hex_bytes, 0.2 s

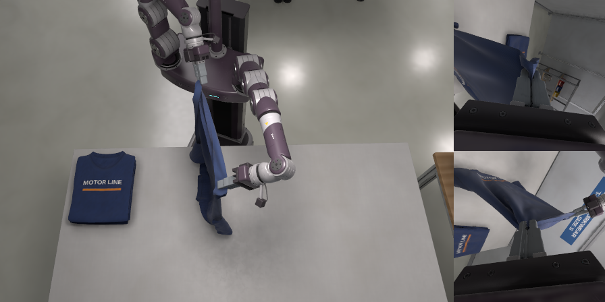R -98 1144 831, 18 68 -71, 64 -63 -44, 4. L -23 1184 439, -81 58 -3, -58 -81 -2, 7. Base. Camera 1732, -1 90 43, 100 1 0

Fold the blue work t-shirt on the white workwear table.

8F37ED8BD84785E84EF7183373280C84E82B84EF77800800800
